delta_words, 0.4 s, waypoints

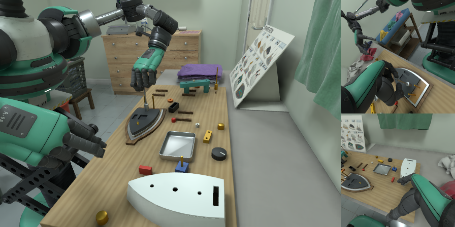R -192 210 293, -4 80 60, 96 20 -19, 96, tips 15 -9 124, 23 102 126, 7 103 125, -10 40 66, -21 39 60. L -93 242 609, -1 100 2, 59 -1 81, 5, tips 17 -32 106, 18 -62 108, 6 -44 73, -10 -41 64, -21 -39 58. Base. Camera 364, -2 48 88, 100 4 0

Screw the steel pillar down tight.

R right 0 tipaway 0t500500500i500502500m500500500r500500500l500500500 L up 2 away 1 tipnear 1 ccw 46 close 1t500501500i500500499m500500502r500500501l500500500 B500500500
